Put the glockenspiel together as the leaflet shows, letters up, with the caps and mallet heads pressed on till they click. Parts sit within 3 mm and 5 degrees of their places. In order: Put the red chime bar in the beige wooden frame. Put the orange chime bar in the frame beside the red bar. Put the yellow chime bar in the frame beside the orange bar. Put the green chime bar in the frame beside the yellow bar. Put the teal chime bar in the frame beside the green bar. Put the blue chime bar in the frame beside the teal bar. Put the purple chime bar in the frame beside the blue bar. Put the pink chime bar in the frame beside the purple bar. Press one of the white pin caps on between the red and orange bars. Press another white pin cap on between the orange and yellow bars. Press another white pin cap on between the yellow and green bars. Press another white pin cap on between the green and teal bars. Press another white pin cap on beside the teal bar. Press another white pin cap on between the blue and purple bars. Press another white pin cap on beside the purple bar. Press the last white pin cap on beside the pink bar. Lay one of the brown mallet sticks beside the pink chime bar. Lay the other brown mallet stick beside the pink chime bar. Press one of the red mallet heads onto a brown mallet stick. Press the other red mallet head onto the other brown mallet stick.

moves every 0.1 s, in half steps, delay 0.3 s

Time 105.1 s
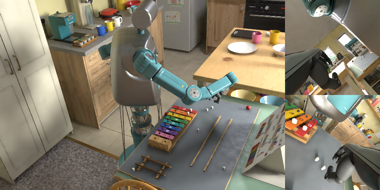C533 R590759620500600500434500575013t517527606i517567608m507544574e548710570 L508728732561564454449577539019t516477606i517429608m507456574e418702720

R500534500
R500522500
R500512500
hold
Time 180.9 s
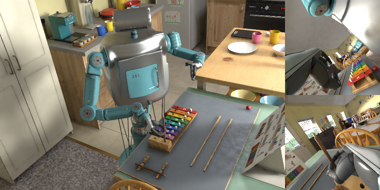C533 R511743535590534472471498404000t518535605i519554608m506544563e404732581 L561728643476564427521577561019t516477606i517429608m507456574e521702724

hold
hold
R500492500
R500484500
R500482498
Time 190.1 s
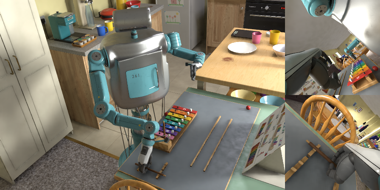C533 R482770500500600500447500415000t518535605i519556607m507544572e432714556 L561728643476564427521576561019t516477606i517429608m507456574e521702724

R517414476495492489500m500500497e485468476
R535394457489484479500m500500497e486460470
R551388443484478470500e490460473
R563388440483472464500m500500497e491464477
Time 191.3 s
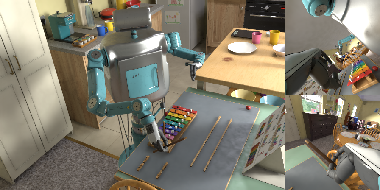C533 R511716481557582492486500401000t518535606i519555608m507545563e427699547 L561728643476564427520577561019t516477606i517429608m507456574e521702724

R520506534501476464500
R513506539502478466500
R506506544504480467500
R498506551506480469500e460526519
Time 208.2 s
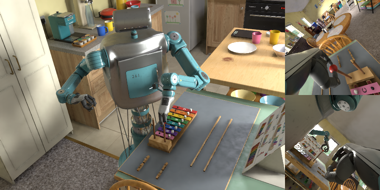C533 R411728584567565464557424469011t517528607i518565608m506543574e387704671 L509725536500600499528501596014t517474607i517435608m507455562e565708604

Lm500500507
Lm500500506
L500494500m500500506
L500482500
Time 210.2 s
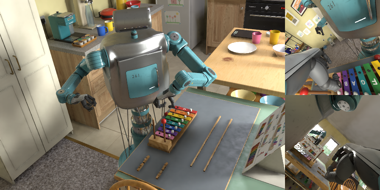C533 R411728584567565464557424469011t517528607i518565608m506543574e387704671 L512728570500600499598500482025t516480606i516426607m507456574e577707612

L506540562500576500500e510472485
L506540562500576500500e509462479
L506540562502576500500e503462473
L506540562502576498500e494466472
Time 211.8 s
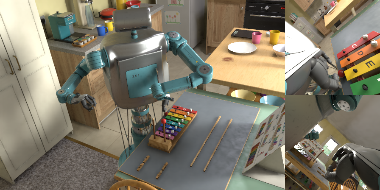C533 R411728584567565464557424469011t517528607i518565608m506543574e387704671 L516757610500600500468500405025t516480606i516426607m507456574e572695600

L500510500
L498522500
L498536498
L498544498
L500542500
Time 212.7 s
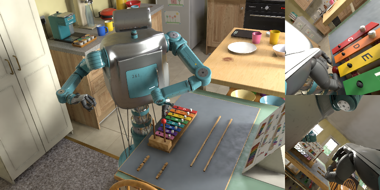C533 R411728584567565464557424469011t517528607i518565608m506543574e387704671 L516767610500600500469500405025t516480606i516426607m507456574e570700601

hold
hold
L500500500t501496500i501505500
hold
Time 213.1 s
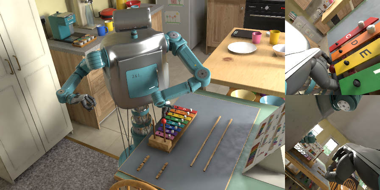C533 R411728584567565464557424469011t517528607i518565608m506543574e387704671 L516770610500600500469500405025t516480606i516426607m507456574e569701602

Li500505500
Li500505500
Lt500498500i501505500
Lt500497500i501505500
Lt500497500i501505500
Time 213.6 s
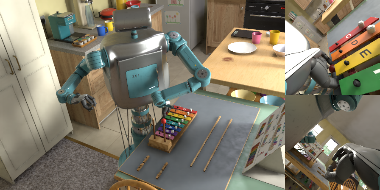C533 R411728584567565464557424469011t517528607i518565608m506543574e387704671 L516770610500600500469500405018t517477606i517431607m507456574e569701602

Lt500496500i500505500
Lt500500499i500501500
Lt500496498i500504497m500500498
Lt501491496i502508495m500500497
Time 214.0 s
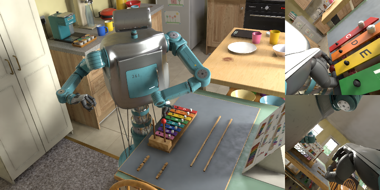C533 R411728584567565464557424469011t517528607i518565608m506543574e387704671 L516770610500600500469500405013t517474606i518437608m507456574e569701602

Lt501490496i502509495m500500497
L498494500t501490496i502512495m500500497
L496480501m500500497
L492456499500492500500m500500497
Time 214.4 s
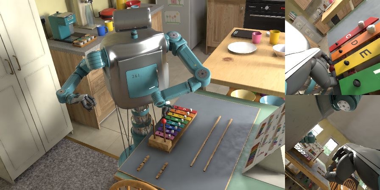C533 R411728584567565464557424469011t517528607i518565608m506543574e387704671 L516770610500600500469500405011t517472606i518436608m507456572e569701602

L485428494500482500500m500500497
L478412485500466500500e515460488
L470410472502448500500m500500497
L464422458502432500500
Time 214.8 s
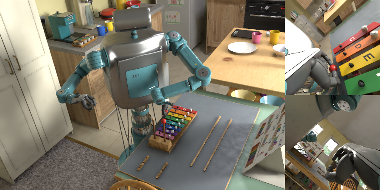C533 R411728584567565464557424469011t517528607i518565608m506543574e387704671 L514763610500600500473500404011t517472607i518436608m507456568e570699601

L461438449500424500500m500500497
L462450438500420500500
L463456432500420502500e514480502
L465456428500420502500e512478500
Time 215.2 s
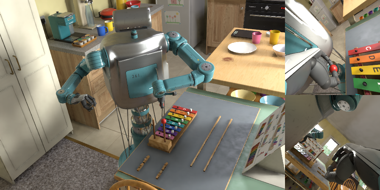C533 R411728584567565464557424469011t517528607i518565608m506543574e387704671 L508745603500600500513500401011t517472607i518436608m507456565e573692599

L468456423500420500500e510478501
L471456419500420500500e508478499
L475456414498422500500e508476497
L479456412498422500500e505472495
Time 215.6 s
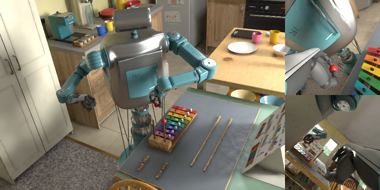C533 R411728584567565464557424469011t517528607i518565608m506543574e387704671 L500735588500600500567500425011t517472607i518436608m507456563e575688599

L482458410498420500500e503468496
L486456407498420500500e501464494
L492456406498420500500e497464490
L497460412498426500500e495462491
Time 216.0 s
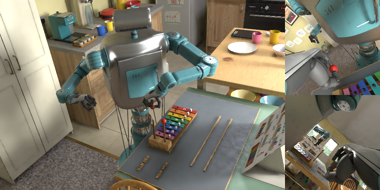C533 R411728584567565464557424469011t517528607i518565608m506543574e387704671 L495725570501600501597500475011t517472607i518436608m507456563e577682598

L501466425498438500500e493464491
L503478445498454500500e493474493
L504494465498470500500
L502506482498484500500
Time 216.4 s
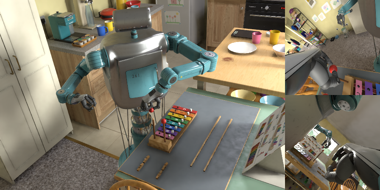C533 R411728584567565464557424469011t517528607i518565608m506543574e387704671 L494716550500600501595500530011t517472607i518436608m507456563e576674596

L501512494
L500512500
hold
hold
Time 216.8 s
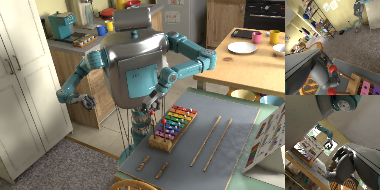C533 R411728584567565464557424469011t517528607i518565608m506543574e387704671 L494715544500600500587500548011t517472607i518436608m507456563e574671595

hold
L504510501
L506518503
L506522503
L502520502
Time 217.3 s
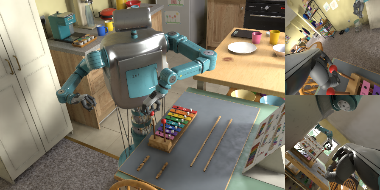C533 R411728584567565464557424469011t517528607i518565608m506543574e387704671 L494717544500600500588500548011t517472607i518436608m507456563e574672595

L500516502
L500510500
L500508500
L500508500
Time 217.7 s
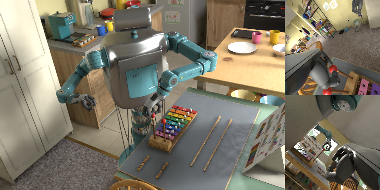C533 R411728584567565464557424469011t517528607i518565608m506543574e387704671 L495721544500600500588500548011t517472607i518436608m507456563e575674596

L500506500
hold
hold
Lt501488494i503514493m500499500
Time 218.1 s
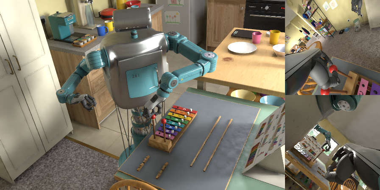C533 R411728584567565464557424469011t517528607i518565608m506543574e387704671 L495723545500600500588500548011t517472607i518436608m507456563e575675596

L500506500t501486493i503516492
L498512500t501485492i503516491
L498518500
L500520502
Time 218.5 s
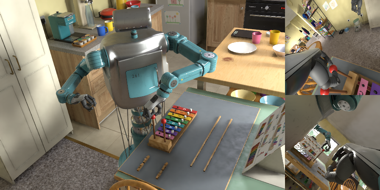C533 R411728584567565464557424469011t517528607i518565608m506543574e387704671 L495723544500600500588500548011t517472607i518436608m507455563e575676596

L502522502
L502518500
hold
L502508500
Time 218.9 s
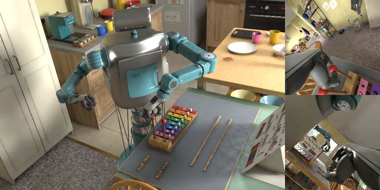C533 R411728584567565464557424469011t517528607i518565608m506543574e387704671 L495725545500600500588500548011t517472607i518436608m507455563e575677596

L502504502
hold
L500502500
hold
hold
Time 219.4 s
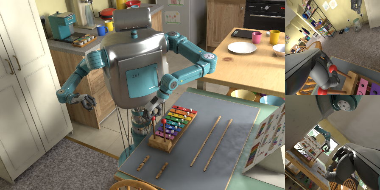C533 R411728584567565464557424469011t517528607i518565608m506543574e387704671 L495725545500600500588500548011t517472606i518436608m507455563e575677597

Lt501492497i502509496
Lt500501500i500501500
Li500499500
Lt499502500i499498500
Lt500503500i500497500
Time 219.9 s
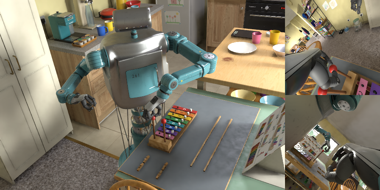C533 R411728584567565464557424469011t517528607i518565608m506543574e387704671 L495725545500600500588500548011t517472607i518436608m507455563e575677596

Lt500503501i500497500
Lt500508501i499491500m500501504
L500500500t500505500i499493500m500502507
Lm500502507
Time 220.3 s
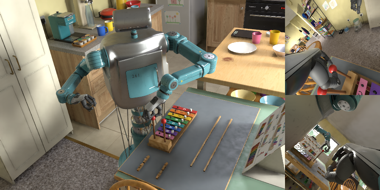C533 R411728584567565464557424469011t517528607i518565608m506543574e387704671 L495725545500600500588500548016t517475607i518434608m507455563e575677597

Lm500500506
L500494500m500499504
L502482502
L507470511m499500502
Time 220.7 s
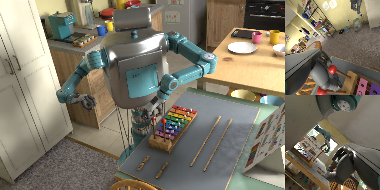C533 R411728584567565464557424469011t517528607i518565608m506543574e387704671 L495725545500600500588500548024t517480607i517426608m507457570e575677597

L517462526e524472513
L532460548m500500501
L547464571
L555468582
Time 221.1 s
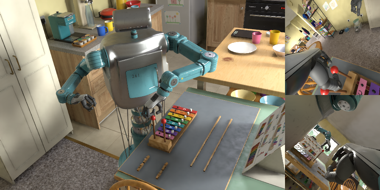C533 R411728584567565464557424469011t517528607i518565608m506543574e387704671 L496721546500600500588500548024t517480607i517426608m506456574e576675597

L555472580
L543478565
L528484545
L517492524
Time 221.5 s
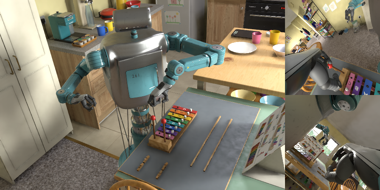C533 R412728584567565464557424469011t517528607i518565608m506543574e387704671 L506713561500600499588501548024t517480607i517426608m506456574e588670606

hold
hold
hold
hold
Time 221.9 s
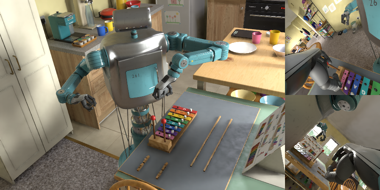C533 R411728584567565464557424469011t517528607i518565608m506543574e387704671 L511710570500600500588500548024t517480607i517426608m506456574e595669615

hold
hold
hold
hold
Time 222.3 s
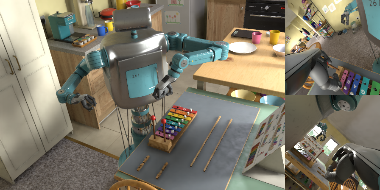C533 R411728584567565464557424469011t517528607i518565608m506543574e387704671 L511710570500600500588500548024t517480607i517426608m506456574e595669616

hold
hold
hold
hold
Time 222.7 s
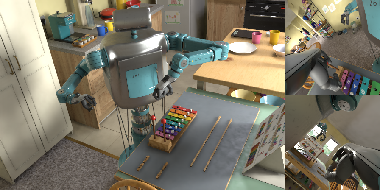C533 R411728584567565464557424469011t517528607i518565608m506543574e387704671 L511710570500600500588500548024t517480607i517426608m506456574e595669616

hold
hold
hold
hold
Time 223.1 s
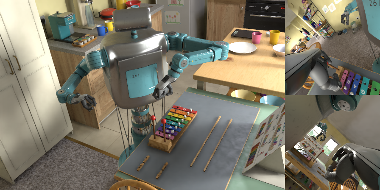C533 R411728584567565464557424469011t517528607i518565608m506543574e387704671 L511710570500600500588500548024t517480607i517426608m506456574e595669616

done
